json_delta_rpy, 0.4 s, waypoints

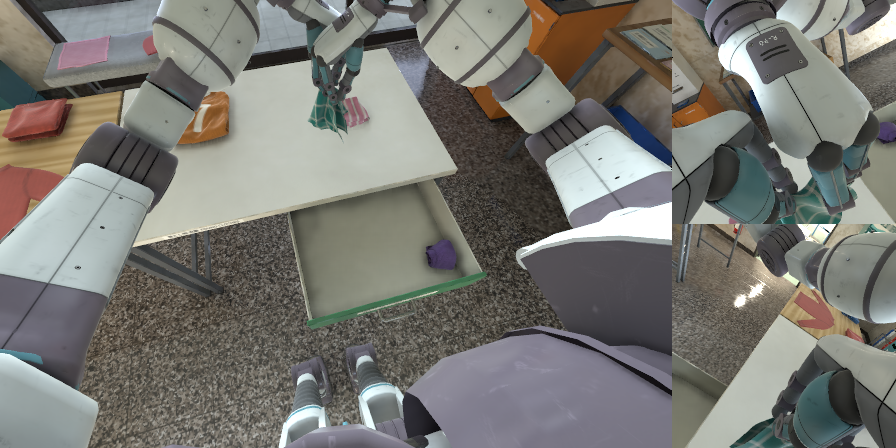R 628 -159 1102, 0 0 -100, 0 100 0, 0, tips 21 50 153, 29 67 156, 5 65 155. L 699 -162 1098, -15 0 -99, 1 100 0, 0, tips 21 -48 153, 30 -65 156, 6 -60 151. Base. Head -15 64. Camera 108 -16 1512, 42 -11 -90, -26 -97 0

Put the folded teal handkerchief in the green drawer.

{"right": {"position": {"x": 0.6, "y": -0.3, "z": 4.4}, "rotation": {"roll": 0.0, "pitch": -0.4, "yaw": -0.1}, "thumb": {"thumb_x": 4.1, "thumb_y": 30.9, "thumb_z": -14.0}, "index": {"index_x": 0.0, "index_y": -26.2, "index_z": -11.7}, "middle": {"middle_x": 1.2, "middle_y": -11.4, "middle_z": -6.0}}, "left": {"position": {"x": 2.2, "y": 0.2, "z": 8.8}, "rotation": {"roll": 0.0, "pitch": -1.5, "yaw": 0.0}, "thumb": {"thumb_x": 4.2, "thumb_y": -32.2, "thumb_z": -13.9}, "index": {"index_x": -1.8, "index_y": 25.8, "index_z": -11.4}, "middle": {"middle_x": 0.5, "middle_y": 4.4, "middle_z": -2.3}}, "base": {"forward": 0.2, "left": 0.2, "turn_left": 0.0}, "head": {"pan": 0.1, "tilt": -0.1}}
